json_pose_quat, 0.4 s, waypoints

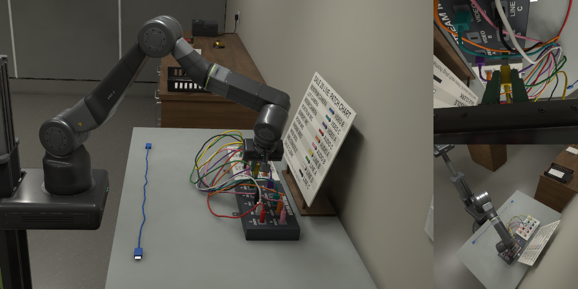R 633 -109 1002, 0 56 -83, -100 0 0, 15. Base. Camera 369 -1478 1664, 9 91 -39, 100 -8 6
{"arm": {"position": [0.633, -0.109, 1.002], "rotation": [0.207, -0.677, 0.675, 0.208], "gripper": 0.015}, "base": [0.000, 0.000, 0.000]}

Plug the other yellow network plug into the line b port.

{"arm": {"position": [0.634, -0.110, 0.950], "rotation": [0.227, -0.670, 0.668, 0.232], "gripper": 0.000}}
